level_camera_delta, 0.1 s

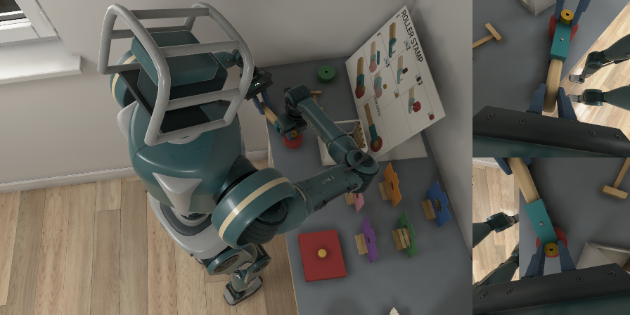R 111 1214 687, -1 100 0, 88 1 47, 25. L 21 1245 809, 35 81 -47, -80 0 -60, 23. Base. Camera 1270, -6 89 44, 100 7 0

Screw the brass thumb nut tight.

R500501499500555499476 L500500500500500500478 B500500500
